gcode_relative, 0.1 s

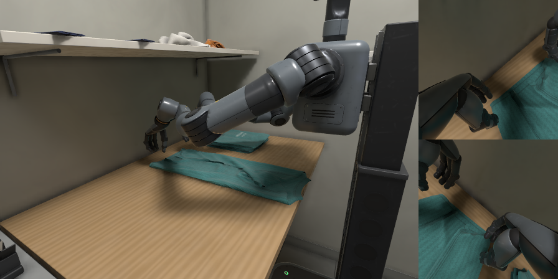R 666 -98 889, -5 0 -100, 100 4 -5, 29, tips 17 26 123, 26 70 124, 6 73 124, -15 73 121. L 707 94 896, -5 0 -100, -99 9 5, 35, tips 17 -21 124, 26 -72 125, 6 -73 125, -15 -73 121. Base. Camera -8 833 1251, 49 -82 -31, -86 -51 -3

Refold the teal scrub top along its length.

T1 G91 G1 X12.8 Y-0.9 Z-4.5 A0.0 B0.1 C-0.5 S35.5
T2 G91 G1 X7.4 Y0.1 Z-7.3 A0.3 B0.4 C0.4 S35.4
